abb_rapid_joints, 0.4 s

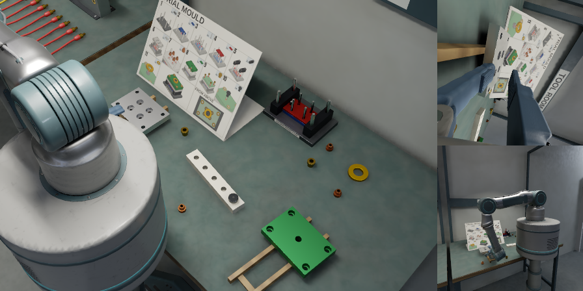R joints -86 92 108 85 -82 110, 296 313 84, 99 -3 -17, 17 0 99, 30. Torso joints 438. Base. Camera -175 -593 1156, 43 44 -79, 71 -70 0
MoveAbsJ [-86.3,91.7,107.6,84.9,-81.7,109.6], vmax, fine, tool0;
g_MoveTo 30.3;
Set_torso [438.3];
Set_base [0.0,0.0,0.0];

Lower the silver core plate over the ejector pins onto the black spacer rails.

MoveAbsJ [-86.3,92.1,107.2,84.7,-81.6,109.6], vmax, fine, tool0;
Set_base [0.0,-0.1,0.0];
